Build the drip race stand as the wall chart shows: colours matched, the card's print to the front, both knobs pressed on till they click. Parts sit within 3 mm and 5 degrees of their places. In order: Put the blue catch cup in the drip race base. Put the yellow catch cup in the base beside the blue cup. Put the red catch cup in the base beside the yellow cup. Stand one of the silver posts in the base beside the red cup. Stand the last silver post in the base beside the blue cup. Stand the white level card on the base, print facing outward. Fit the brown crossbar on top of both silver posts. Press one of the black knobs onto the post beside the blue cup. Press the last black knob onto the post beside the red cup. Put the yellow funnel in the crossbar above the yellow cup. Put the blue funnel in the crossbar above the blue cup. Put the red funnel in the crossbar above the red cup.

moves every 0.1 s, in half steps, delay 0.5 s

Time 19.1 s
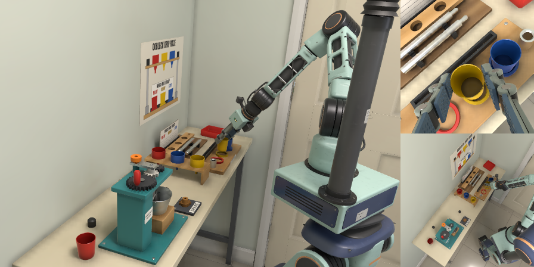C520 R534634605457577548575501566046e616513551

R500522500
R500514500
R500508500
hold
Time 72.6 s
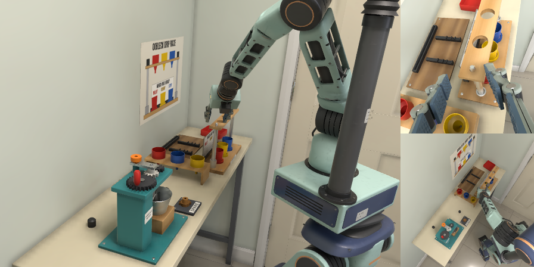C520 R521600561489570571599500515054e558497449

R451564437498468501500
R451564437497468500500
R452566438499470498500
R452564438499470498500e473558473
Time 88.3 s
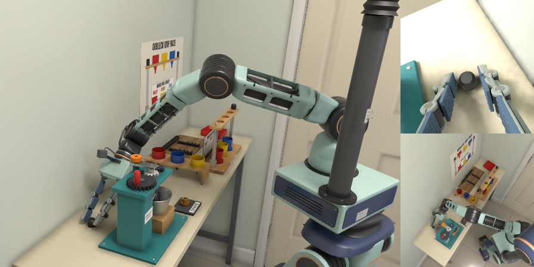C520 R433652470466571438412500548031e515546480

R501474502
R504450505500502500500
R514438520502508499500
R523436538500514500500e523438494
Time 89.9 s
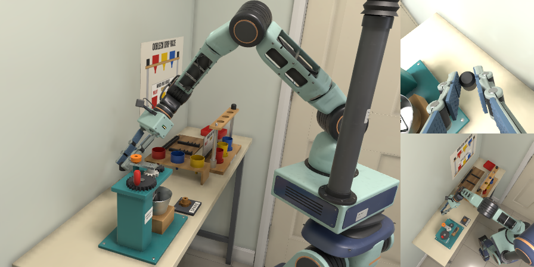C520 R453616503444571457439500579023e536508483

R571468571500528500500e551464505
R576474567500528500500e552466509
R583482569500530500500e552470509
R584488565499528498500e549474509
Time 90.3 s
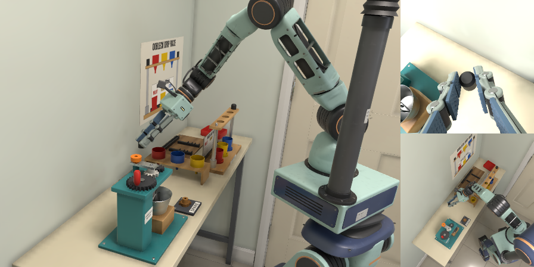C520 R464606517437571468455500589023e544500485

R586496561500528497500e547478510
R589500559502528499500e543480511
R589500559500526500500e539484512
R589500559499526498500e537486514
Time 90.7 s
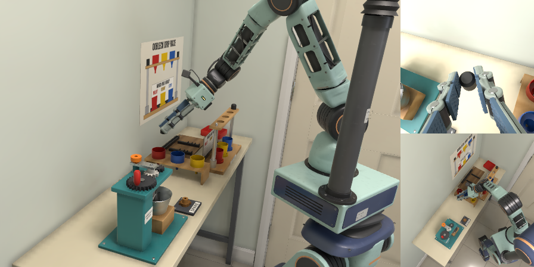C520 R483598535431570485478500598023e559490487

R591500560500528497500e536488512
R592500559502528499500e532490510
R592502559500528500500
R588502557500526500500
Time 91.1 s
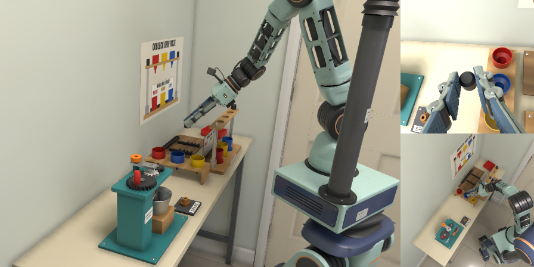C520 R500598546429570498497500600023e567486489

R572500550500522497500
R555500535500518497500
R529500520
hold
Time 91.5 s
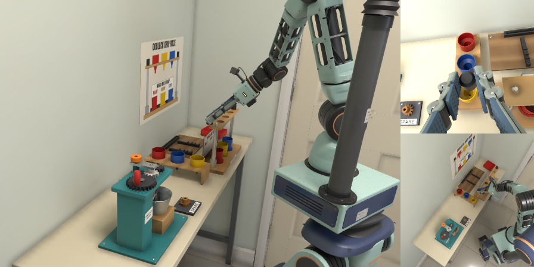C520 R523598561430570514520500598023e575483493

hold
R499500498500500500500
R497500500
R487502506
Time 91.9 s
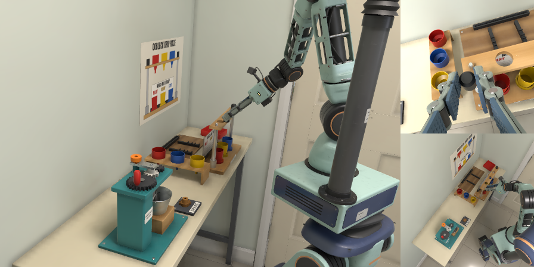C520 R535598569433571523532500595023e578483495

R475504510
R469504513e466512502
R469502513
R468502511
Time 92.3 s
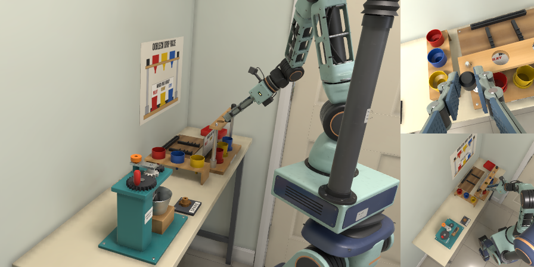C520 R535598569433571523532500595023e578483495

R472504510
R482508507
R495510504
R500512500
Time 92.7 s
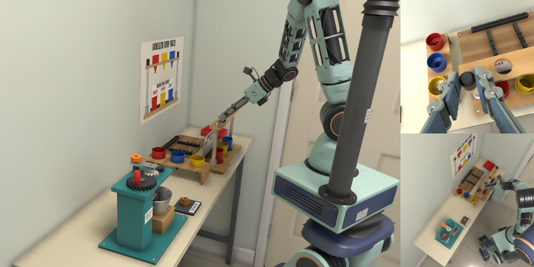C520 R530599571433571522532500595023e573484495

R502516499
R500518500500502500500
R500514500
R500512500500500500500
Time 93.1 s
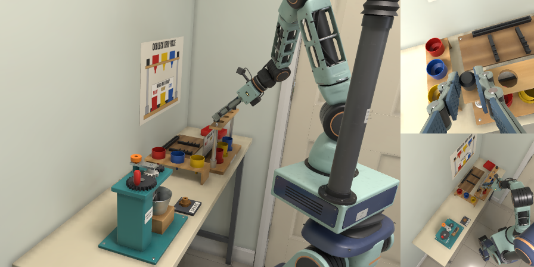C520 R525600573433571523532500595023e567487497

R498510501
R498508501
R497510500
hold
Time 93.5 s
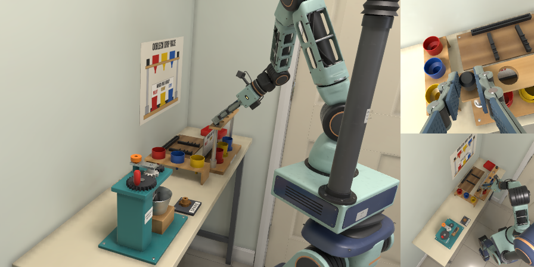C520 R525603573433571523533500594023e565488498

R500512500
hold
hold
R502506499
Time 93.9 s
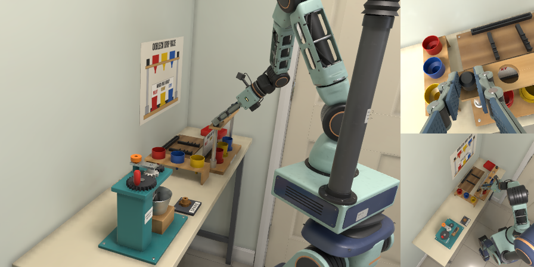C520 R525604573433570523533500594023e563490499

R502502499
R502500499
R500498500
R500496500
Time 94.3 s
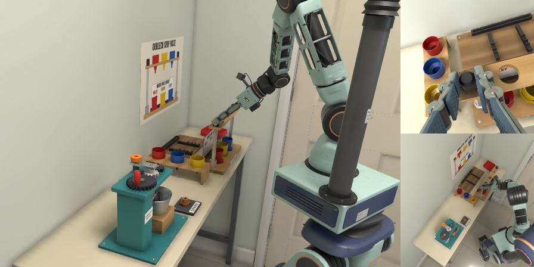C520 R525604573432570523533500595023e563490500

R500494500
hold
hold
hold
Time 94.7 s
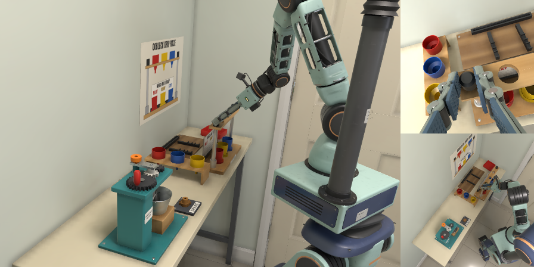C520 R525604573433571523533500594023e564489499

R500502500
R500506500
R500506500
hold
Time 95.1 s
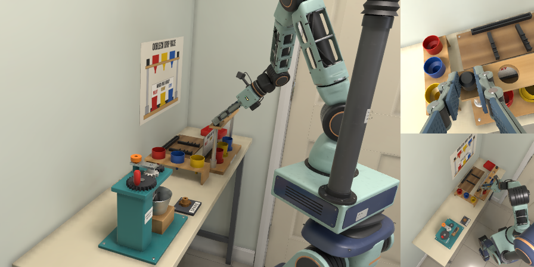C520 R525604573433571523533500595023e564489499

hold
hold
R500502500500500500515
hold
hold
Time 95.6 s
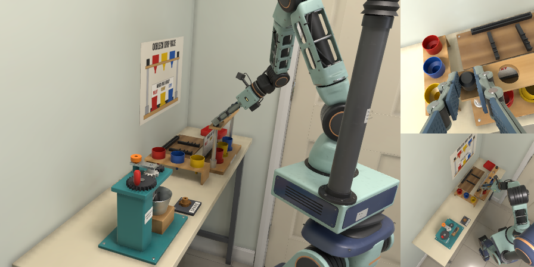C520 R525604573433571523533500594023e564489499

hold
hold
hold
hold
hold
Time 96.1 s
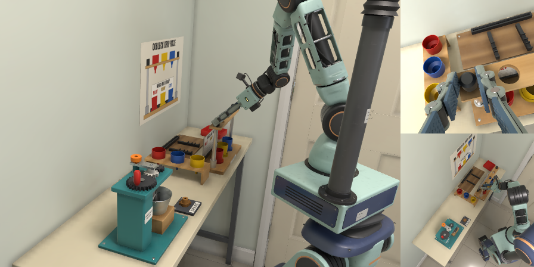C520 R525605573433571523533500594032e564489499

R500474500
R498452494e549472468
R486450470499496498500e563468457
R470468447499492496500e567470458
R464496437499492496500e546482470
R464524434499490496500
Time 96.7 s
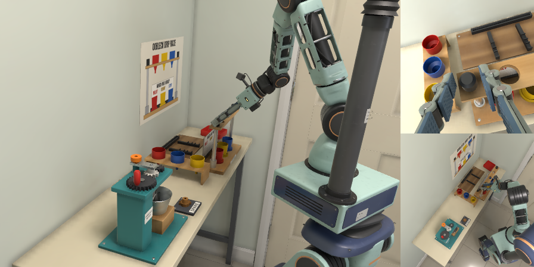C520 R525603573433571523533500595038e566488498

R467560444498488494500
R474586459498488494500
R486598473498488494500
R492598481499488496500e383568531
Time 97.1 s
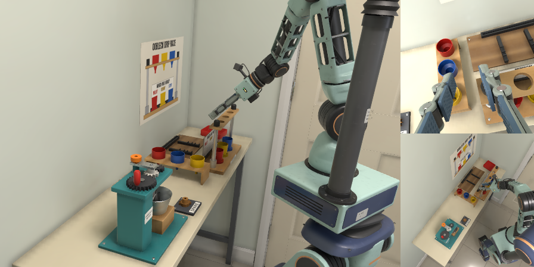C520 R520596564434572520529500596038e578482490

R495582488500490497500
R495562494500494497500
R499532496
R502510499
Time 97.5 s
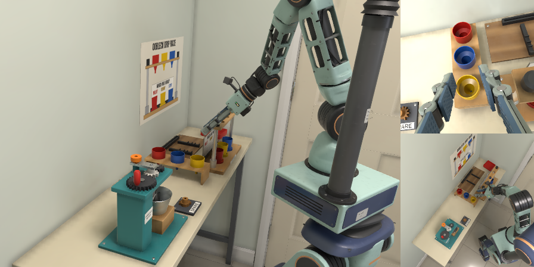C520 R514610554435575514521500598038e567486490

hold
hold
R488516502499500498528
R478534502
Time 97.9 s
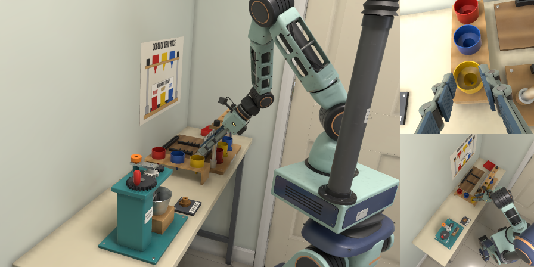C520 R513626552437577510515500599038e547499497

R477540503
R483534504
R488526502
R493516501
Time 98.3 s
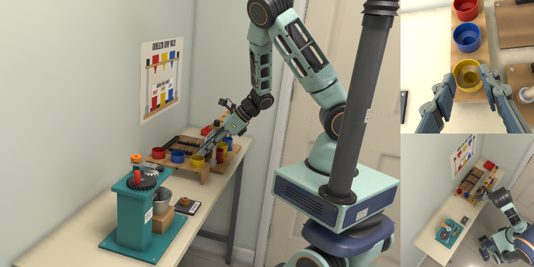C520 R513627552437577510515500599038e546500497

R494506499
hold
R500500500
hold
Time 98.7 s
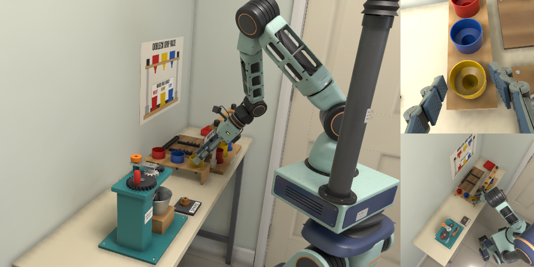C520 R509635553437577509515500599066e539507499

R501500502500500500484
hold
R500500500
hold
R500496500
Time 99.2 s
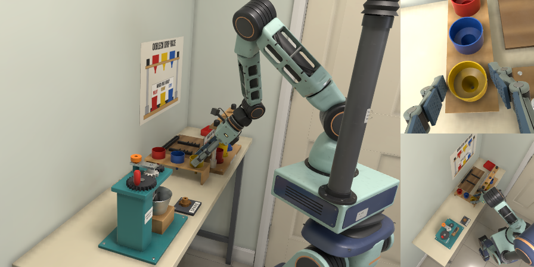C520 R508636553437577510515500599066e537509500

R500476500
R500452500e532462479
R499438506498502501500e545452476
R497434515498506501500e552450478
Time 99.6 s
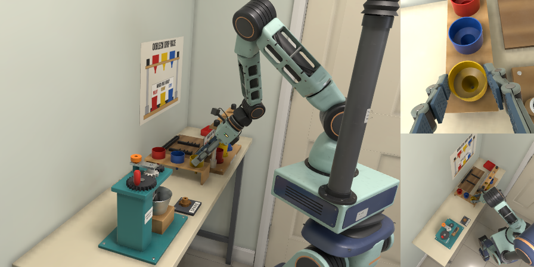C520 R508636553437577510515500599053e537509500

R495430532500512500500
R495430545500516500500
R494428559500520500500
R496428571500524500500
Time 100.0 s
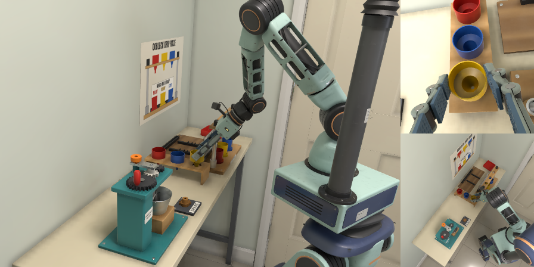C520 R508627553437577510516501599053e544502496

R500430575501526502500e532482489
R506434577501528502500e521488491
R523440582500530500500e517490496
R540450581500532500500e513494503
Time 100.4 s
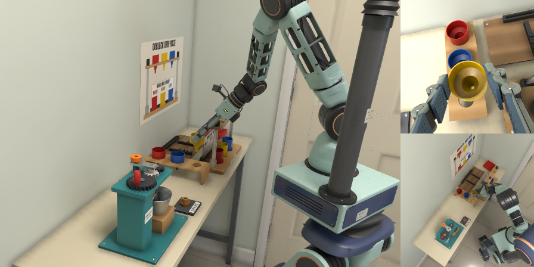C520 R507612563438577517527501596053e556492493

R557464580501532502500e508496506
R568474574501532502500e503500510
R577486569502530499500
R579492562502528499500
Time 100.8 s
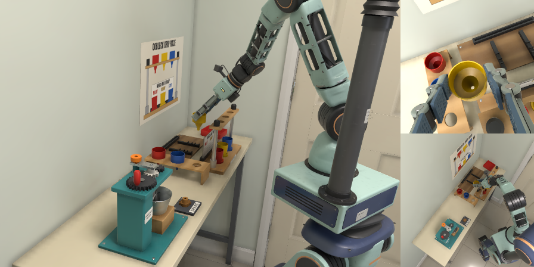C520 R508598578442577528544501590053e561489491

R570496551500522500500
R550498536500516500500
R525500518
R509500505
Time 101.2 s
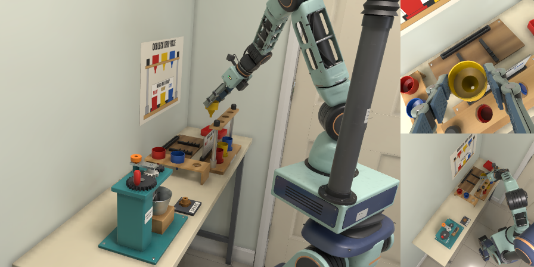C520 R521591595450577541564501577053e562489493

R502500499502502499500
hold
hold
R500514500
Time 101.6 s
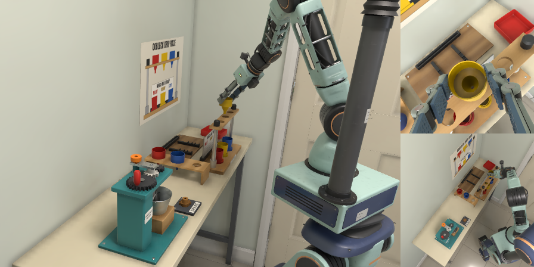C520 R535590605457577548575501566053e562489497

R500530500e481512515
R501542502e474518522
R500548500e473520524
R500540500e480518519
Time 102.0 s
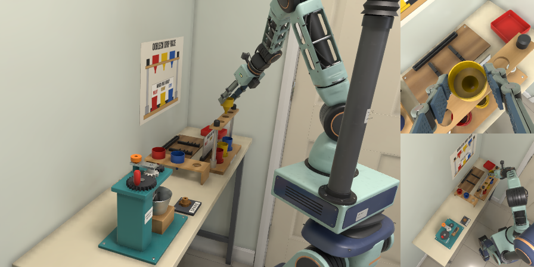C520 R535590605458577548575500566053e563489497

R500526500e487514513
R500514500e492508506
R500508500
hold
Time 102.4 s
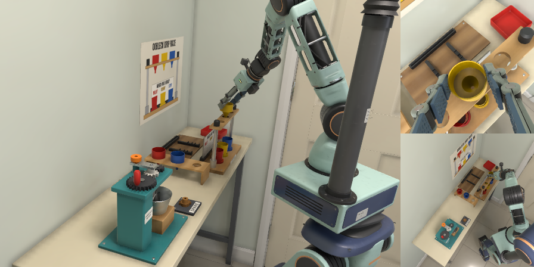C520 R535597605458577548575500566053e559491499

hold
R500500500500500500513
hold
hold
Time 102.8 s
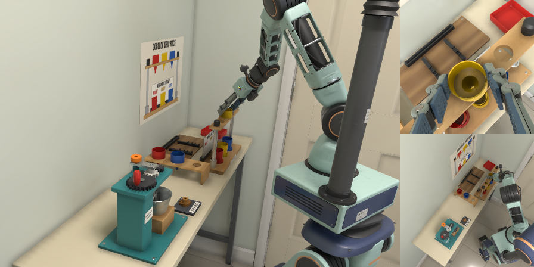C520 R535603605458577548575500566053e556495503

hold
R500500500
hold
hold
R503476495
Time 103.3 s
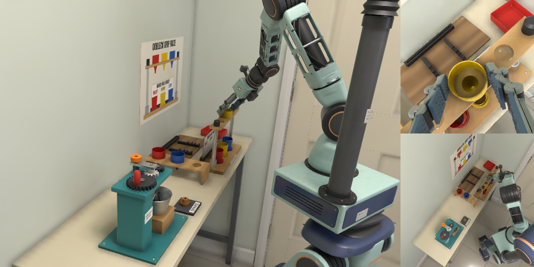C520 R535603605458577548575500566066e556495503

R501454489500498500500
R483454467500492503500
R461474446500488503500
R442492429501484502500e528478459
R430506420501480502500e519486464
R427514420503480503500e513492471
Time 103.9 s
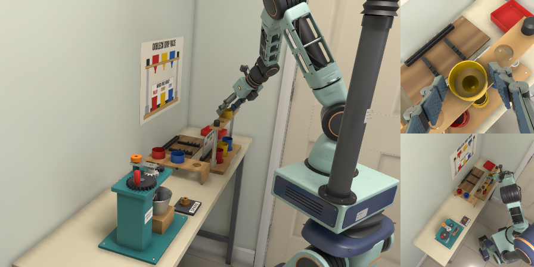C520 R535601604458577548575500566066e557493501

R427520420503478503500e504496476
R429528419501476504500e486504483
R432540424501478504500e465514485
R439554431503478503500e440528487
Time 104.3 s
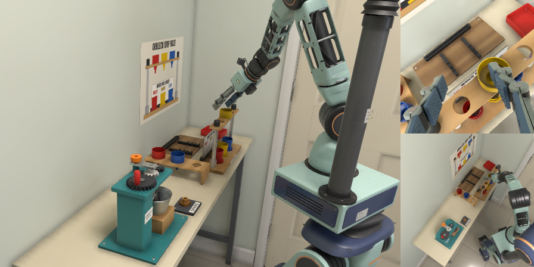C520 R526595591452576544568500573066e566487491

R444566438503476503500e421544492
R451580447500476503500e408560501
R461586459501478504500
R473578470503482503500
